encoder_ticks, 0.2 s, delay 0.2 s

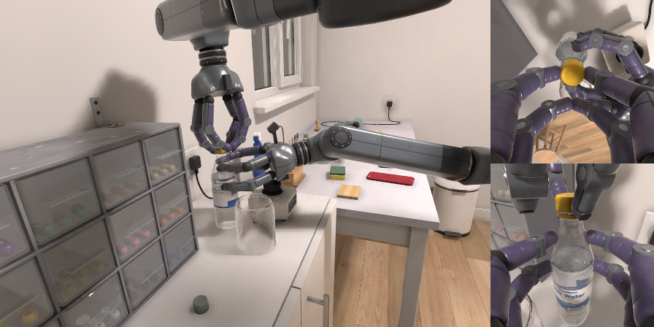R joints 3 4 -21 103 33 -25 63, 756 -3 155, 83 54 -14, 55 -84 0, 32, tips 22 -25 174, 22 26 174, -22 35 175, -22 -36 175. L joints 85 9 -79 43 -100 97 -86, 740 9 227, -7 3 -100, -48 -88 0, 24, tips 22 21 175, 22 -22 176, -22 -6 171, -22 7 171. Torso joints 689. Camera 408 547 390, 44 -84 -32, -89 -44 -7
2081,2092,1813,3221,2422,1765,2760,32,22,-25,174,22,26,174,-22,35,175,-22,-36,175,3015,2152,1147,2532,907,3157,1068,24,22,21,175,22,-22,176,-22,-6,171,-22,7,171,689

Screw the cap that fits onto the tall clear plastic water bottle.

2079,2089,1814,3223,2417,1763,2761,17,22,-9,167,22,2,166,-22,1,163,-22,-2,163,3019,2152,1140,2533,906,3157,968,9,22,-3,165,22,14,159,-22,11,162,-22,-9,162,689
